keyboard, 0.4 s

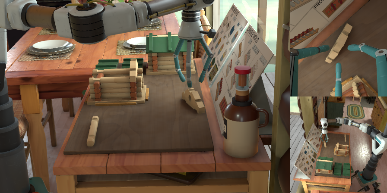R 130 519 1521, -1 100 0, -96 -1 -29, 53, tips 0 -33 199, 28 17 200, -28 16 199. Base. Camera 620, -2 35 94, 100 4 0

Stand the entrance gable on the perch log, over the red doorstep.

> f12 x3 thumb 0 3 0 index -5 -3 -1 middle 3 -2 -1
